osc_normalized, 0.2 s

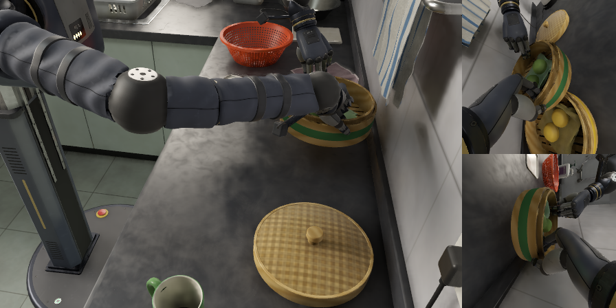R 730 -68 143, 63 17 -76, -27 96 0, 7, tips 17 35 124, 23 57 125, 7 58 125, -10 42 56, -22 41 51. L 664 136 142, 18 6 -98, -35 94 0, 6, tips 15 -36 124, 24 -57 125, 6 -56 126, -10 -41 57, -22 -41 51. Base. Camera 562 -817 648, -9 77 -63, 99 12 0

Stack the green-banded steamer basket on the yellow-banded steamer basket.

[0.008, 0.251, 0.000, 0.000, 0.000, 0.000, 1.00, 0.000, 0.000, 0.000, 0.000, 0.000, 0.000, 0.000, 0.000, 0.000, 0.000, 0.000, 0.000, 0.000, 0.000, 0.000, 0.013, 0.249, -0.003, 0.000, 0.000, 0.000, 1.00, 0.000, 0.000, 0.000, 0.000, 0.000, 0.000, 0.000, 0.000, 0.000, 0.000, 0.000, 0.000, 0.000, 0.000, 0.000, 0.000, 0.000, 0.000]
